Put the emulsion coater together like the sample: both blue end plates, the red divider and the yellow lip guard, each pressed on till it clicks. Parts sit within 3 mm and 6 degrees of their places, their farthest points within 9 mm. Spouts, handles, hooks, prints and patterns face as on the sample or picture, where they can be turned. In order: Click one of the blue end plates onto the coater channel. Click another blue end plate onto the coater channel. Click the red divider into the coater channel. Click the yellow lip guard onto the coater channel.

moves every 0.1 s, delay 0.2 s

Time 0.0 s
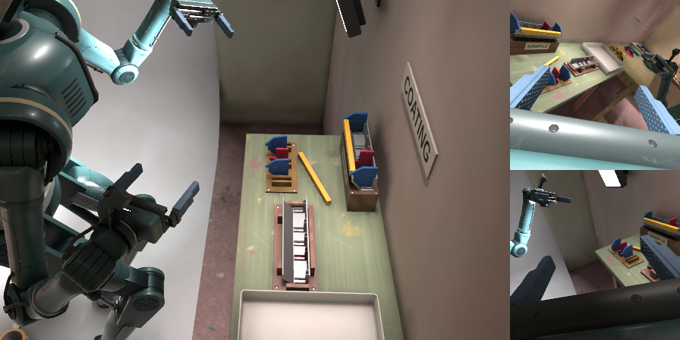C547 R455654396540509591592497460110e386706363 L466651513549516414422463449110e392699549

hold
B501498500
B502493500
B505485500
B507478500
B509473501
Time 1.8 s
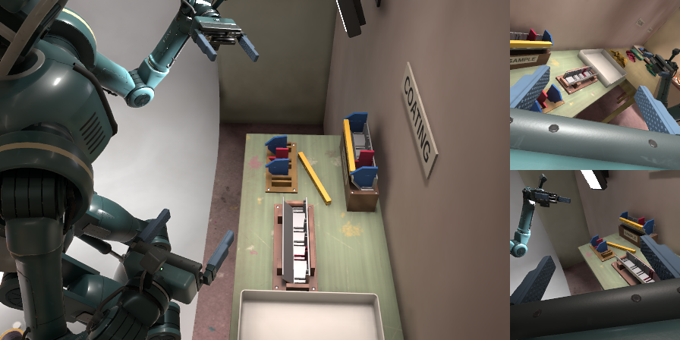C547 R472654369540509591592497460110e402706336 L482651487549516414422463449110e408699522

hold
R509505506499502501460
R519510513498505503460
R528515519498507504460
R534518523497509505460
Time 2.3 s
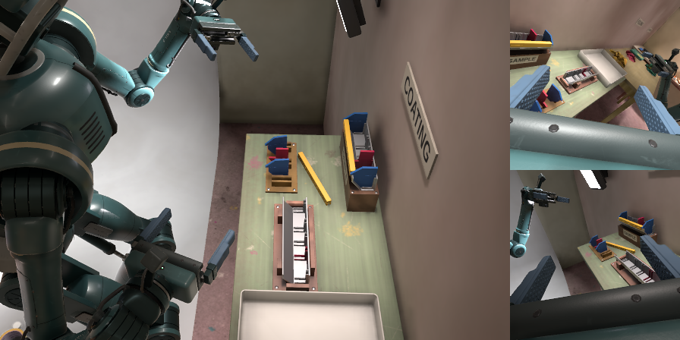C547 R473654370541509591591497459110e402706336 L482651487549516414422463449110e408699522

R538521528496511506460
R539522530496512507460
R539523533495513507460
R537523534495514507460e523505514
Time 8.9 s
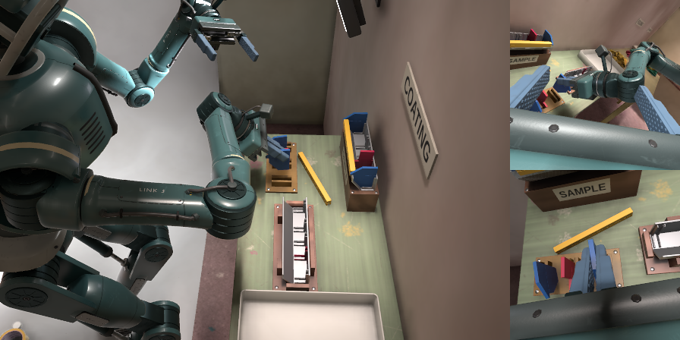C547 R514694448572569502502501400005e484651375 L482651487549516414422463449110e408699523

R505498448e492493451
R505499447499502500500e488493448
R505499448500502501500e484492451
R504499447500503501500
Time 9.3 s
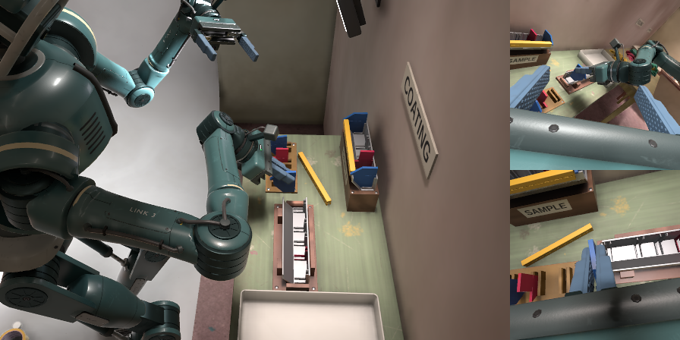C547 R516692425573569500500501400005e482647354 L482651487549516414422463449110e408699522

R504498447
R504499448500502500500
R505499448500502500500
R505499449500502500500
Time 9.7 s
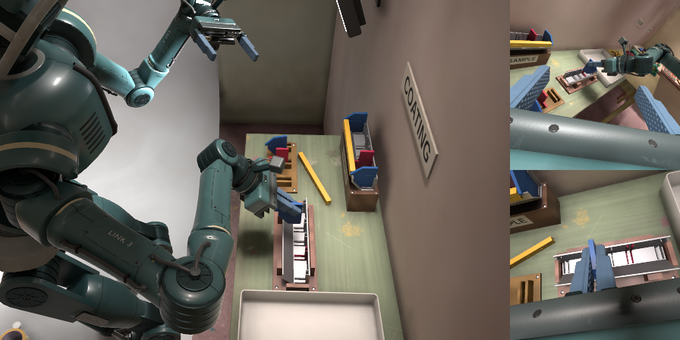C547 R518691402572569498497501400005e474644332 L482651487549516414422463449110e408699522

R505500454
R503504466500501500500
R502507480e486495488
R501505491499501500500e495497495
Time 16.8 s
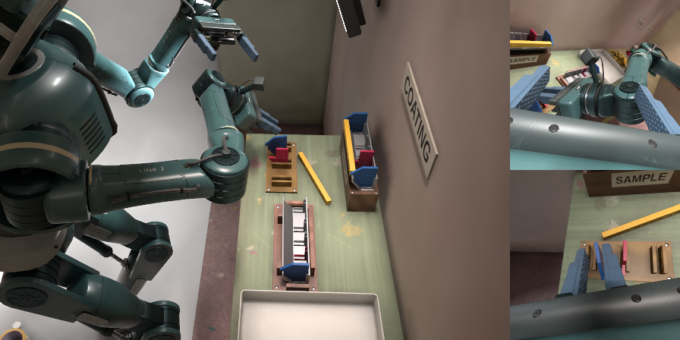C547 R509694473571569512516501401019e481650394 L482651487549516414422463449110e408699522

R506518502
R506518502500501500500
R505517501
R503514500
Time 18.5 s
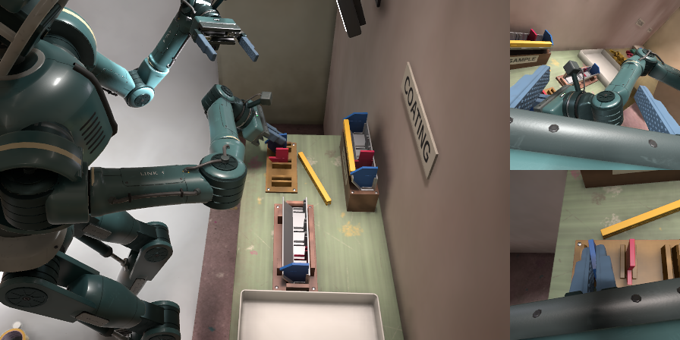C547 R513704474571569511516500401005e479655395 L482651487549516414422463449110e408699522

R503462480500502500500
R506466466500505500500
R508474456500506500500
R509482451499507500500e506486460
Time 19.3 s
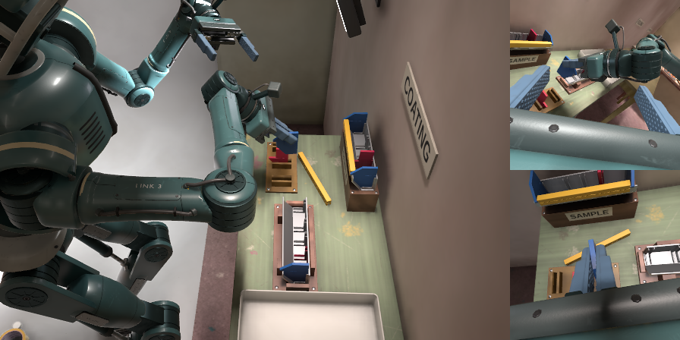C547 R518680446572569503504501400005e485642373 L482651487549516414422463449110e408698522

R506504459499506500500
R505518471499504500500
R503527484500502500500
R501528495
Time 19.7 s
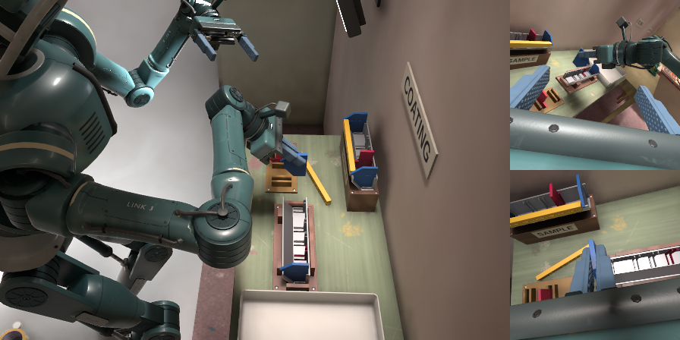C547 R521679427572569496495500400005e483641356 L482651487549516414422463449110e408699522

R500526499
R500520500
R500511501
R499503501
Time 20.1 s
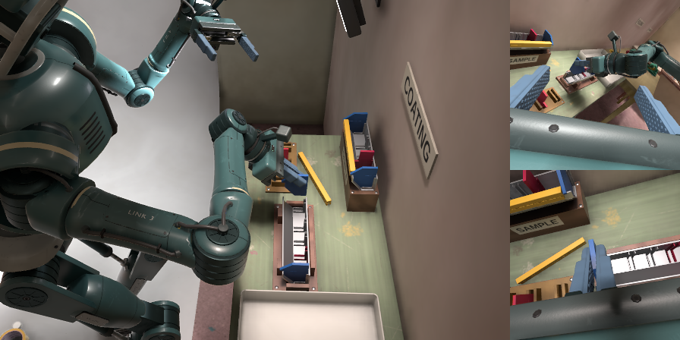C547 R522691424572569496493500400005e482647352 L482651487549516414422463449110e408699522

hold
hold
R500503499
R499508499
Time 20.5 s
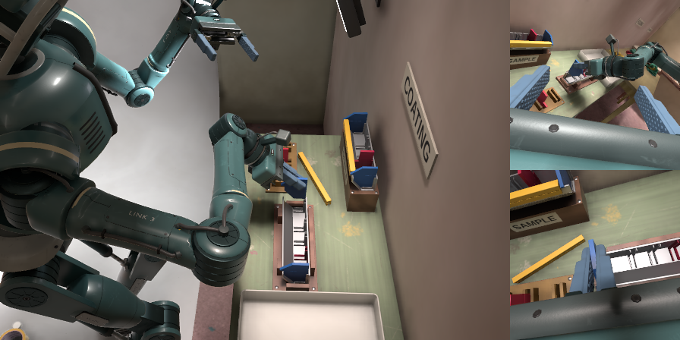C547 R522693424572569496494501400005e482649353 L482651487549516414422463449110e408698522

R499513500e500503502
R500516500
R500519500
R500520500
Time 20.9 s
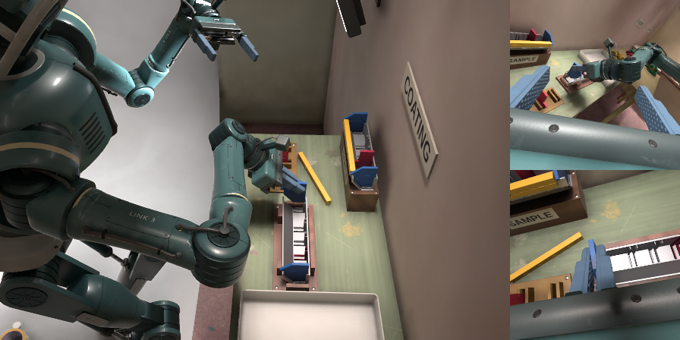C547 R521697424572569496493500400005e481650353 L482651487549516414422463449110e408699522

R500516500
R500513501
R500511501
R499512500
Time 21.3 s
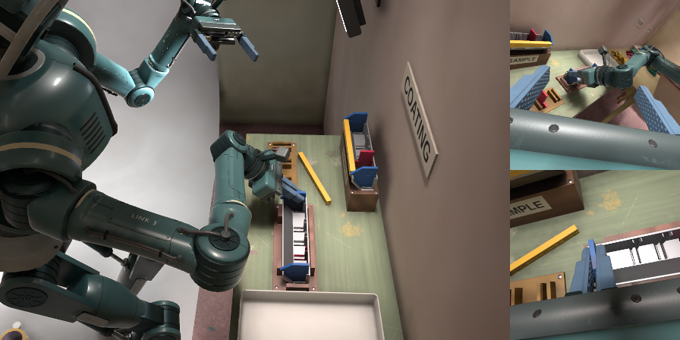C547 R522704424572569496494500400005e481654353 L482651487549516414422463449110e408699523

R499513500
hold
R499513500
hold
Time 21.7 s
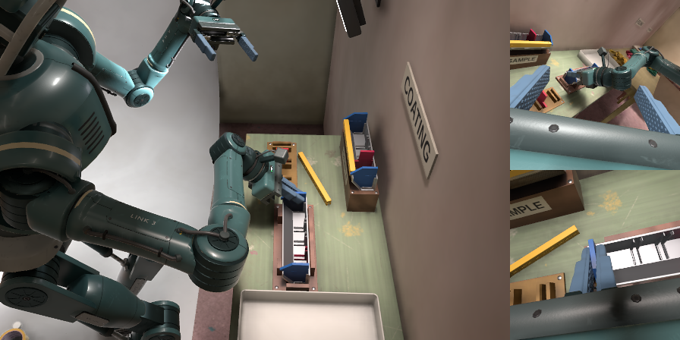C547 R522704424574568495493501400005e481655354 L482651487549516414422463449110e408699522

R499512500
R499508500
R499503500
R499499500
R499495500
R499494500
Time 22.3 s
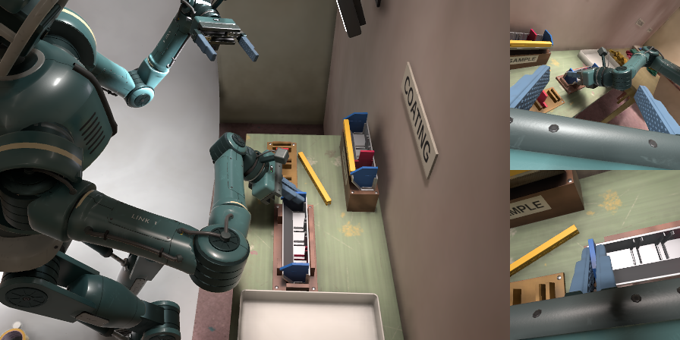C547 R522705424573568495493500400005e481655354 L482651487549516414422463449110e408699522

hold
R500498501499500499500
hold
hold
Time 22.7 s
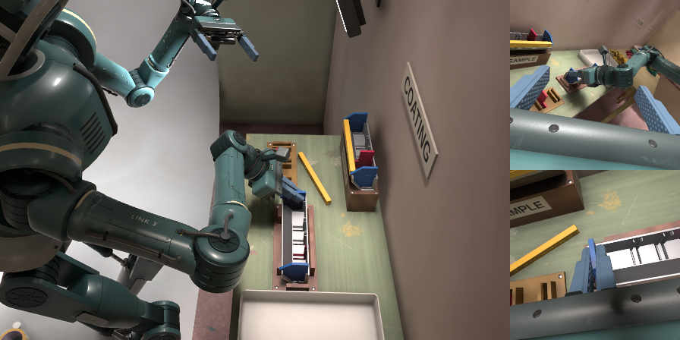C547 R522703424572569496493501400005e481654353 L482651487549516414422463449110e408699523

R500500500
R500502500
R500503501
R500503501499500500514
R500502500500500500500
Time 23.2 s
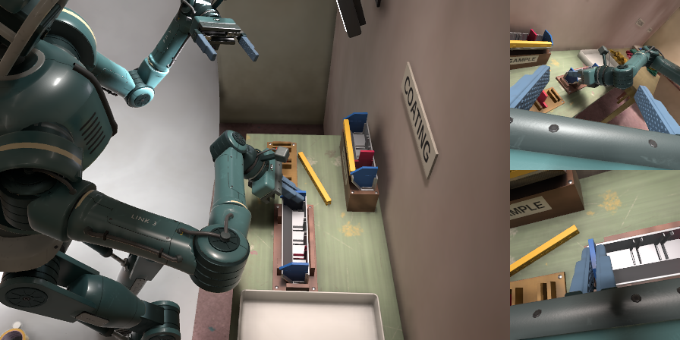C547 R522704424572569496493501400005e481654353 L482651487549516414422463449110e408699523

hold
hold
hold
hold
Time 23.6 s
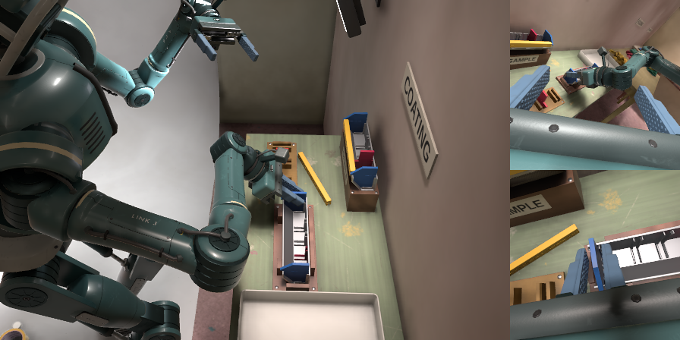C547 R522704424573569496494500400019e481654353 L482651487549516414422463449110e408699523

R497492500
R495482501
R494471502e503484501
R494465507e505480506
R492474525
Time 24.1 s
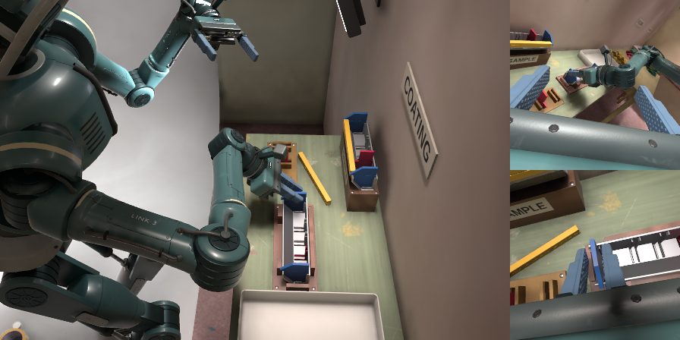C547 R520701424572569496493500400019e481653353 L482651487549516414422463449110e408699522

R489489543
R488499552e507492555
R488505553e503490557
R489507551e499487554
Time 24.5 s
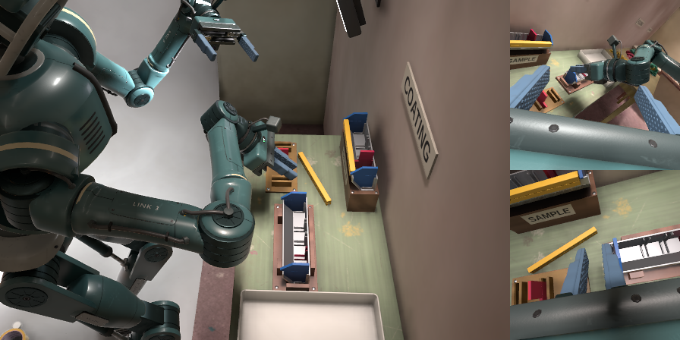C547 R517690435572569496494500400019e484648364 L482651487549516414422463449110e408699522

R489508547e495492549
R492507535e493502537
R495507522
R498505510
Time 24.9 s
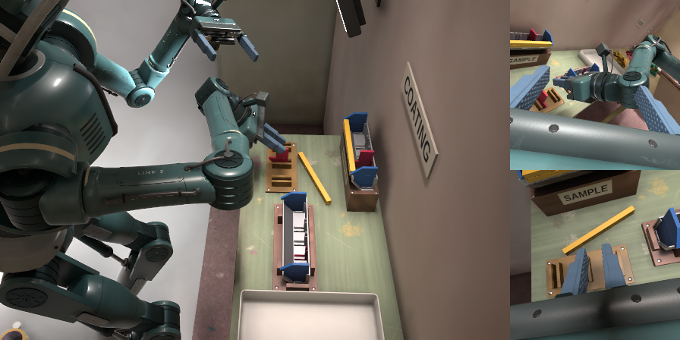C547 R512693457572569495493500400019e483644388 L482651487549516414422463449110e408699523

R499502503
hold
hold
R502505500
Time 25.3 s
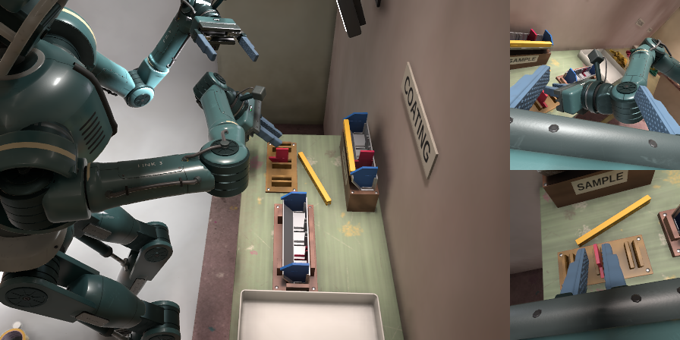C547 R510695463572569495493500400019e481645394 L482651487549516414422463449110e408699522

R504511500
R505516501
R505518501
R504518500
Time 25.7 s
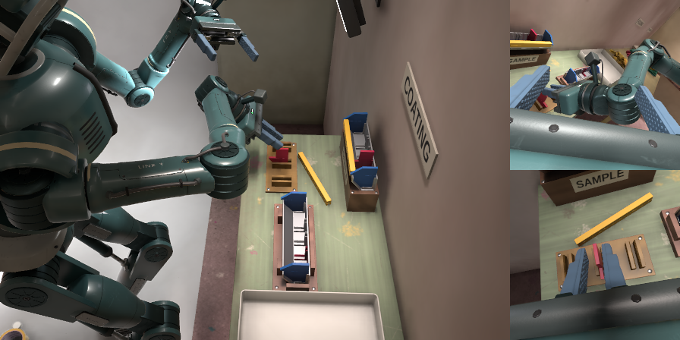C547 R511698463572569496493500400019e481646394 L482651487549516414422463449110e408699522

R504516500
R503513500
R502509500501499501500
R501504500
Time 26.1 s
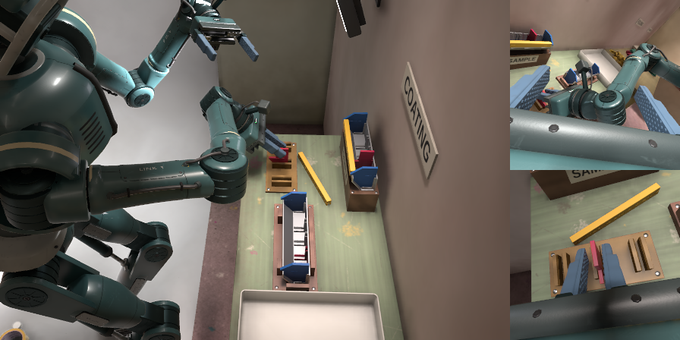C547 R513706464572569495493500400019e480650394 L482651487549516414422463449110e408699522

R501501500500500500500
hold
R500500500500500500481
hold
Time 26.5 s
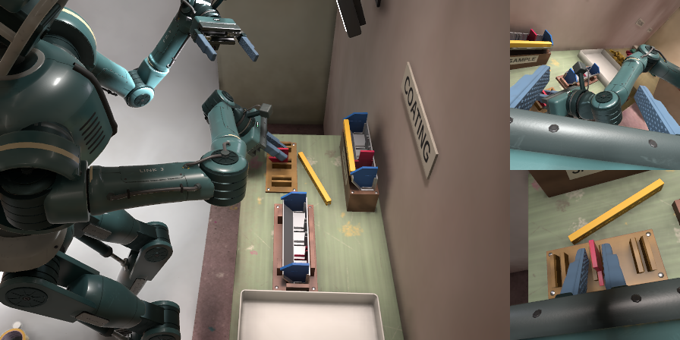C547 R514707464572569496494501400019e480652394 L482651487549516414422463449110e408699522

hold
hold
hold
hold
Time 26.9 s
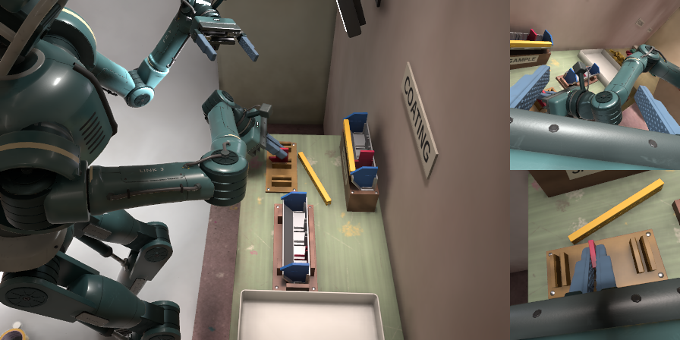C547 R514707463572569496494501400005e480652394 L482651487549516414422463449110e408699522

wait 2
R500492500
R500483500
R500471497
R501463491
R503465477
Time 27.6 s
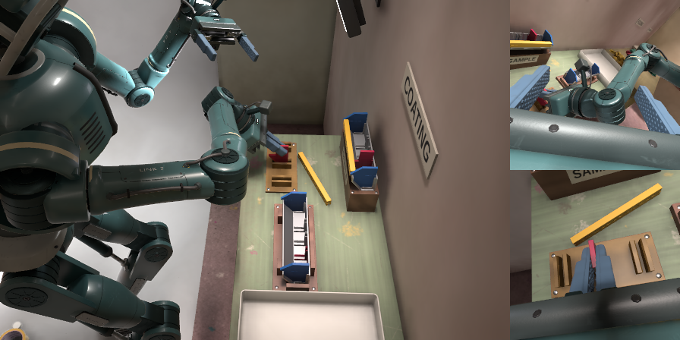C547 R514704464572570496494501400005e481650393 L482651487549516414422463449110e408699522

R504472462
R505482452
R505490449
R505493447499501500500e499489448
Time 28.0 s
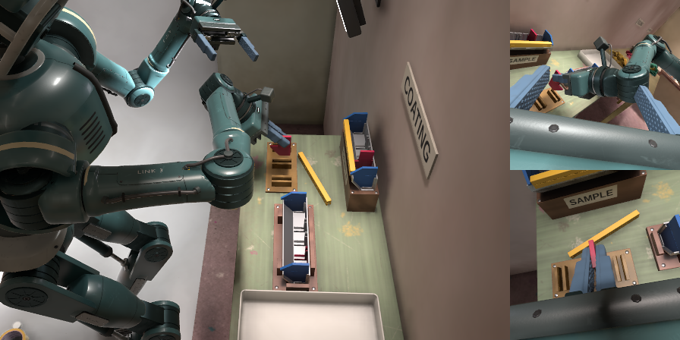C547 R515689454572569497494502400005e484642382 L482651487549516414422463449110e408699522

R504493447
R504493447
R505493448
R505493448
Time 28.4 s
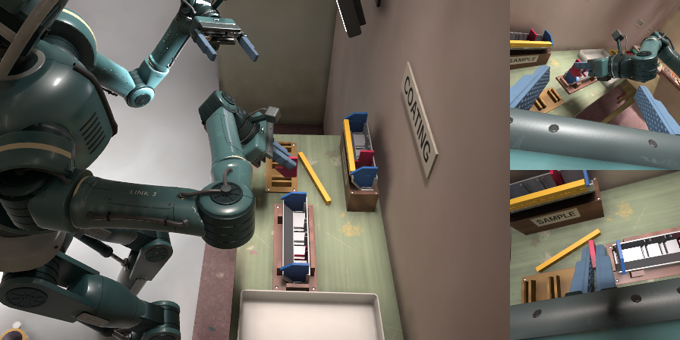C547 R517685431572569496494501400005e484638359 L482651487549516414422463449110e408699523

R505494448
R505497450e474496453
R504503454e472498457
R503516467e480504472
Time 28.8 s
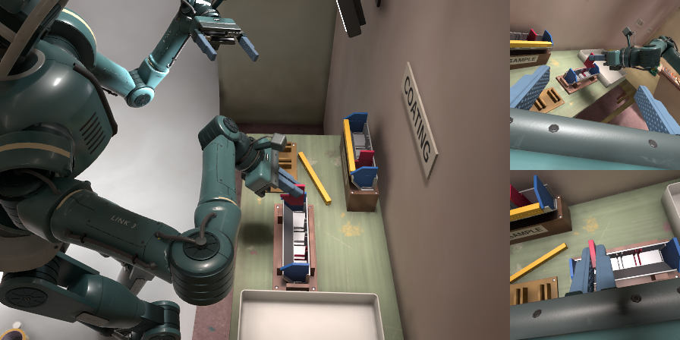C547 R519682407572569496494501400005e476636336 L482651487549516414422463449110e408699523

R502526481
R501525491
R500519497
R500511500
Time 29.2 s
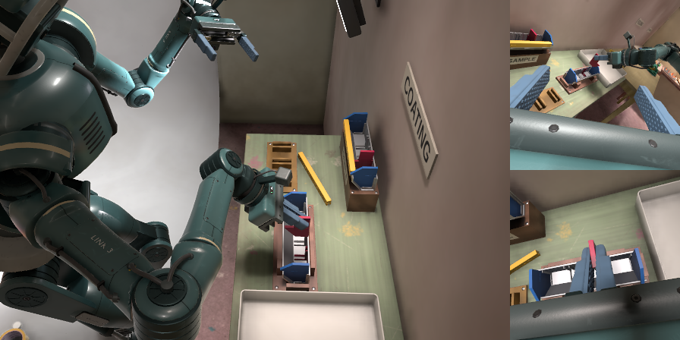C547 R520688392572569496494501400005e467638322 L482651487549516414422463449110e408699522

hold
hold
hold
R499504500
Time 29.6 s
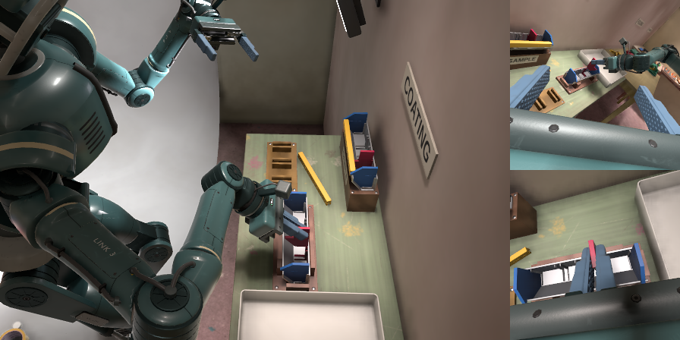C547 R520693391572569496494500400005e467640322 L482651487549516414422463449110e408698522

R499509499
R499513499
R500516500
R500519500
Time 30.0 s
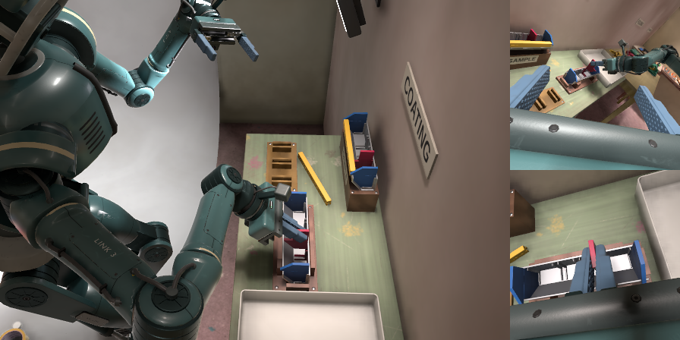C547 R520696391572569496493500400005e467641322 L482651487549516414422463449110e408699522

R501519501501500500500
R500516501
R500512500
R500511500
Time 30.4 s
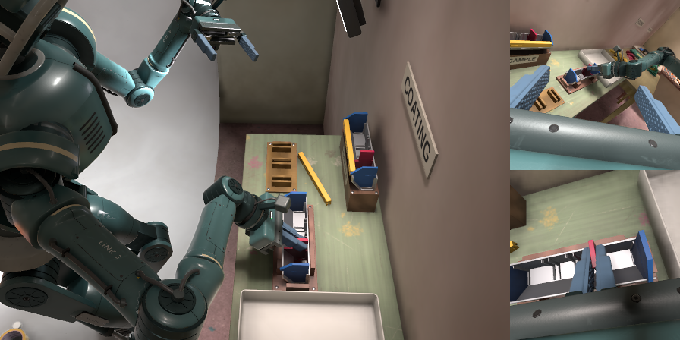C547 R520704391572569496493501400005e467645323 L482651487549516414422463449110e408699522

R499513500e502501503
Re502501503
R499513500
hold
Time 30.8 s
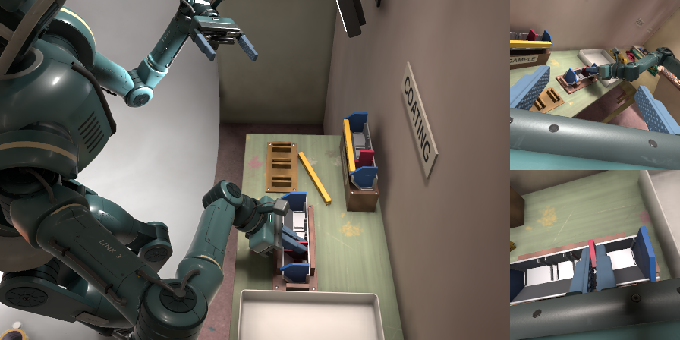C547 R521705391574567496493501400005e468646324 L482651487549516414422463449110e407698522

hold
R499508500
R499503500
R499499500
R499495500
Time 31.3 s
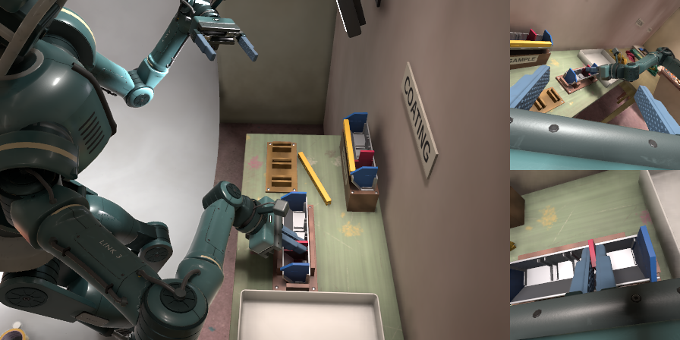C547 R521705391574567496493501400005e468646324 L482651487549516414422463449110e408699522

hold
R500496500
hold
hold
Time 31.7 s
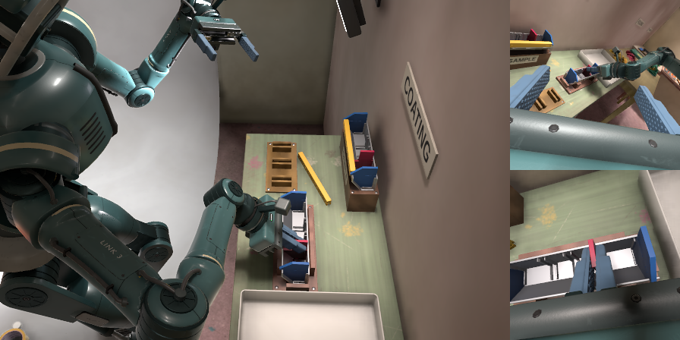C547 R520705391572569496493501400005e468645324 L482651487549516414422463449110e408699523

hold
R500500501
R500502500
R500503500
R500503500500500500514
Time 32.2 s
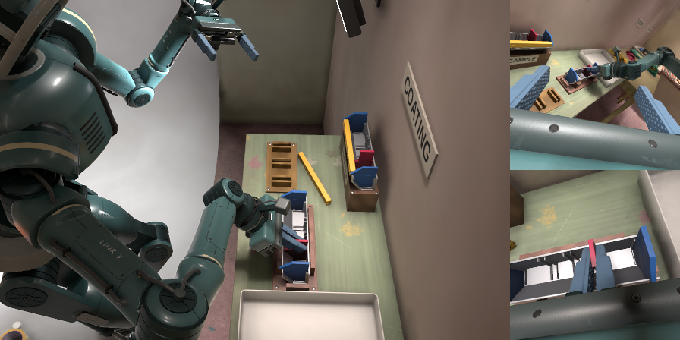C547 R520704391572569496493501400005e467645324 L482651487549516414422463449110e408699523

hold
hold
R499501500
hold
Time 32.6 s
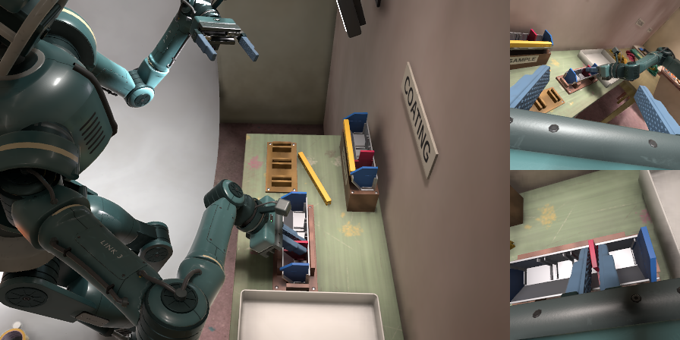C547 R521705391572569496493501400015e468646324 L482651487549516414422463449110e408699523

hold
R497492500 L505506496502501500460
R494482500 L512514491505502499460
R492470499 L521523486509504499460
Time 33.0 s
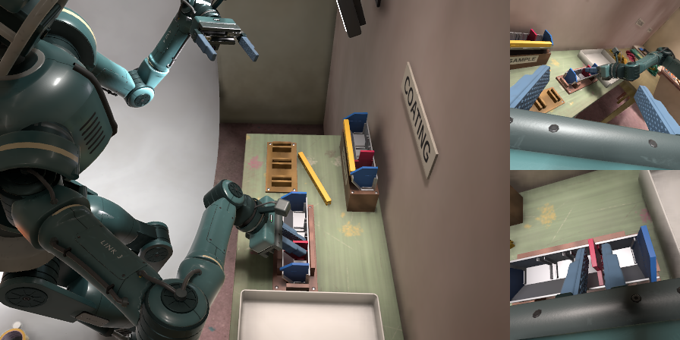C547 R520705391572569496493501400019e468646324 L482651487549516414422464449110e408699522

R491463497500499500500 L528531481511506499460
R492466483500494500500 L531536478513506498460
R495474466500489500500 L532537478513506498460
R498482455500485500500 L532537477514506498460e523492488
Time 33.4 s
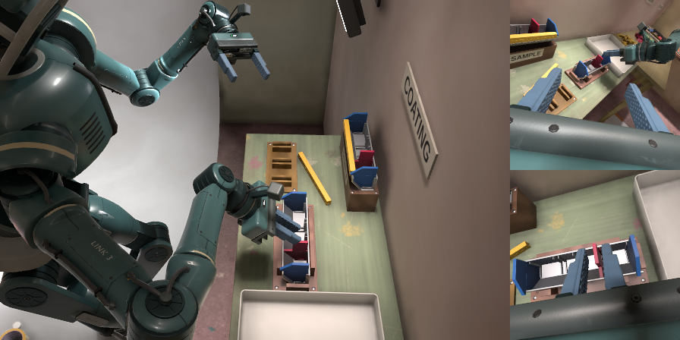C547 R516691390572569498496501400019e465641321 L493663479542528414418472451078e412697521

R501490452500482500500 L532536478514506498460e524491486
R501493451500482500500 L533536478513506498500
R501493452500483499500 L534537478514506498500
R502493464500487499500 L533537479514506498500
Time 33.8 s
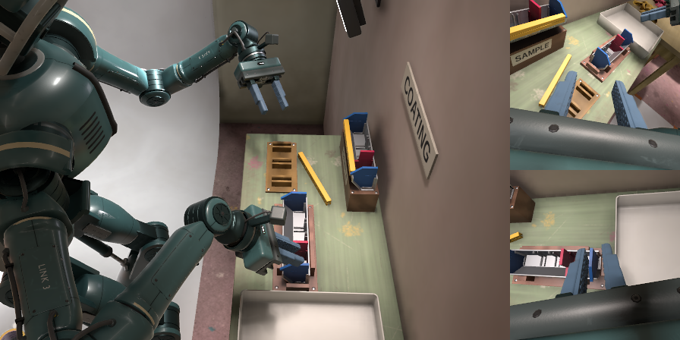C547 R516685370570569515519501402019e441637302 L507680469535544417412484455042e422694517

R501496477499492499500 L533536480513505498500
R501499489499496500500 L532536481513505498500
R500500496 L529533482512505498500
L522525487509503499500
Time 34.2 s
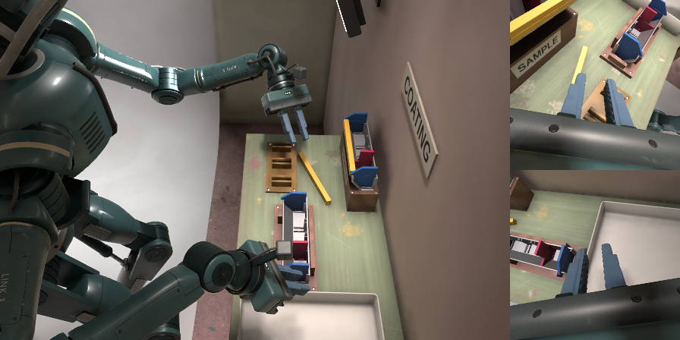C547 R516682356568569526535500406019e421638295 L522696460528560425408495462025e434687510

L514518492505502499500
L506509497502501499500
hold
L500500499
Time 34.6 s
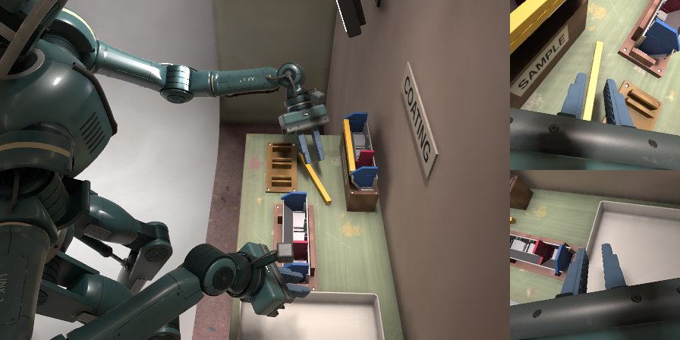C547 R516682355568569526536500407019e421638295 L530707455525568431406500467025e442680503

hold
L500501500
L500506498500500501500
L500513496
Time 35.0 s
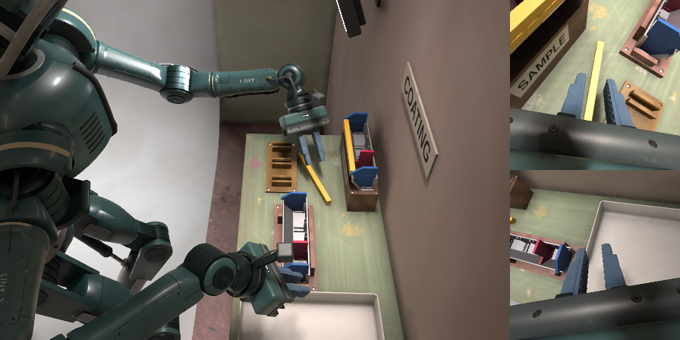C547 R516682355568569526536500407019e421638295 L530707454525568431406501467025e442680503

L500519494500501501500
L501521495
L502517496e500504491
L501513496e500504492
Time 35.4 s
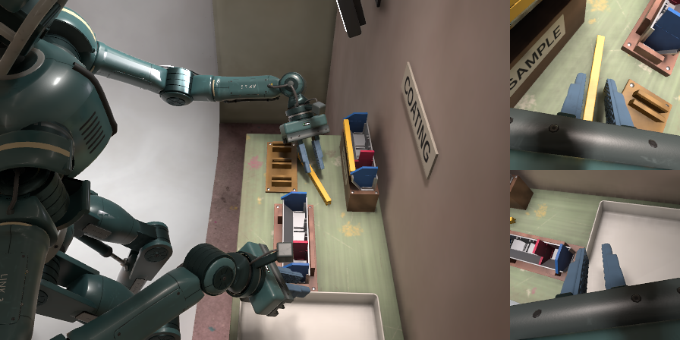C547 R516682355568569526536500407019e421638295 L530713453523568431405499467025e443681501

L500507498
hold
hold
L500500500501500500476
